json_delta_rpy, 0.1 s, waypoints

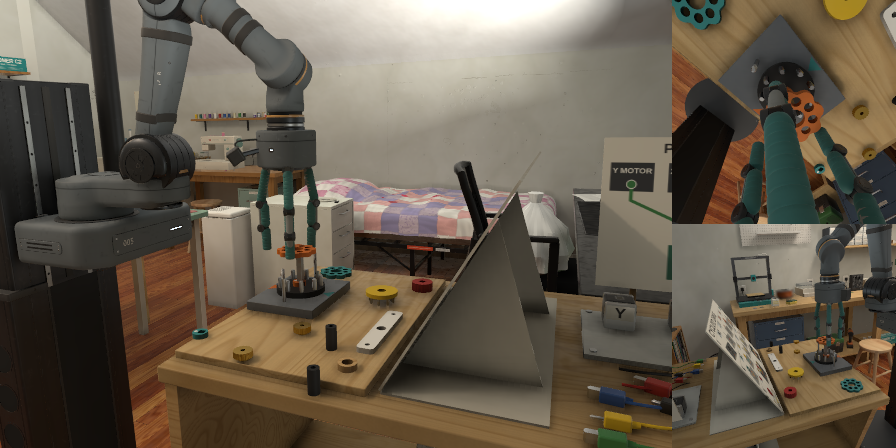R 463 45 114, -1 -1 -100, 100 0 -1, 75. Base. Camera 891 -716 330, -40 90 -20, 92 40 -2

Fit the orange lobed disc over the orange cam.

{"arm": {"position": {"x": -0.5, "y": 6.0, "z": -1.2}, "rotation": {"roll": 0.4, "pitch": -0.1, "yaw": 0.1}, "grip": 0.55}, "base": {"forward": 0.7, "left": 0.0, "turn_left": 0.0}}
